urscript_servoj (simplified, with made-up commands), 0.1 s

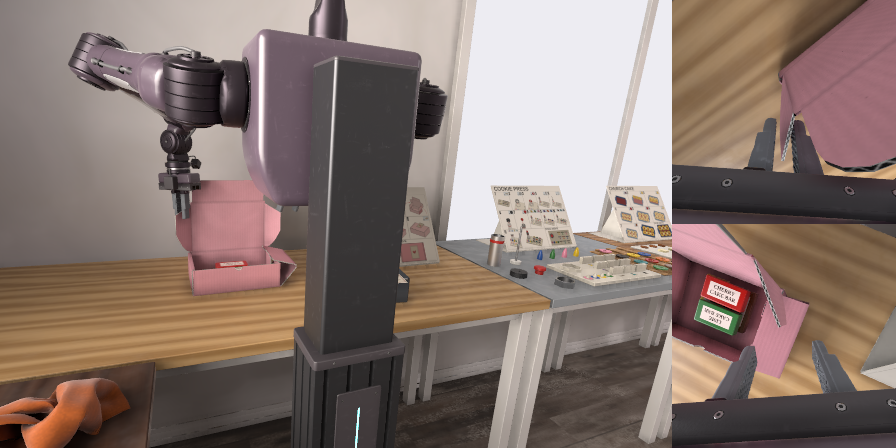R joints 101 34 -107 106 -62 -1 -44, 497 -61 1022, 19 21 -96, 45 -89 -11, 55. L joints 106 37 -122 82 -70 19 -88, 541 245 999, -6 -4 -100, -67 -74 7, 15. Torso joints 813. Base. Camera -650 268 1261, 89 -39 -23, -38 -92 6
right: servoj([1.7676, 0.5913, -1.8737, 1.8511, -1.0765, -0.0147, -0.7712])
right: rq_move(129)
left: servoj([1.8485, 0.6497, -2.1264, 1.4386, -1.2295, 0.3330, -1.5309])
left: rq_move(220)
set_torso([0.813])
set_base([0.000, 0.000, 0.0000])

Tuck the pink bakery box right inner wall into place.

right: servoj([1.6233, 0.7982, -1.8730, 2.0030, -0.8347, -0.2020, -0.6956])
right: rq_move(44)
left: servoj([1.8451, 0.6471, -2.1280, 1.4311, -1.2280, 0.3348, -1.5336])
set_base([0.000, 0.000, 0.0001])
